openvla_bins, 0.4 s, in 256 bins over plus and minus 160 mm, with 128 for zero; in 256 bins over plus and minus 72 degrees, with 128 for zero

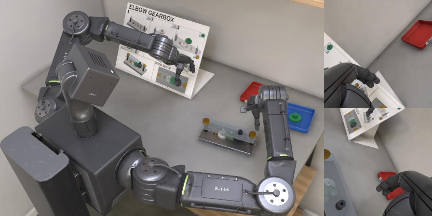R 306 31 1261, 8 72 69, -6 -68 73, 81, tips 13 -8 104, 20 85 105, 5 87 105, -8 34 56, -18 33 50. L 84 -120 1427, 8 72 69, -66 55 -50, 81, tips 13 8 104, 20 -84 105, 5 -87 105, -8 -33 56, -18 -33 50. Base. Camera 1909, -8 -72 -69

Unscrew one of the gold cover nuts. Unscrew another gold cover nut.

128 132 132 128 128 128 151 128 138 128 128 119 128 128 118 128 128 128 128 128 128 128 150 166 100 129 135 135 150 128 118 128 128 136 128 128 137 128 128 128 128 128 128 128 128 128 128
